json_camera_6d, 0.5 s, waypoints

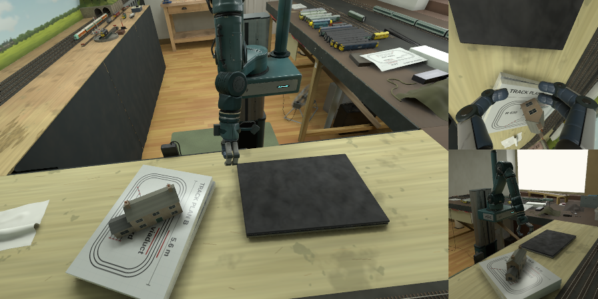R 10 37 652, -3 93 36, 23 35 -91, 40, tips 0 -28 108, 10 27 109, -10 26 109. Camera 609, -7 -72 -69
{"arm": {"position": [0.010, 0.037, 0.652], "rotation": [0.973, -0.050, 0.223, 0.226, 0.354, -0.907], "gripper": 0.040, "thumb": [0.000, -0.028, 0.108], "index": [0.010, 0.027, 0.109], "middle": [-0.010, 0.026, 0.109]}}

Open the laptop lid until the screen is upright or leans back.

{"arm": {"position": [0.178, 0.003, 0.741], "rotation": [0.996, -0.080, 0.038, 0.049, 0.138, -0.989], "gripper": 0.040, "thumb": [0.000, -0.028, 0.108], "index": [0.010, 0.026, 0.109], "middle": [-0.010, 0.026, 0.109]}}
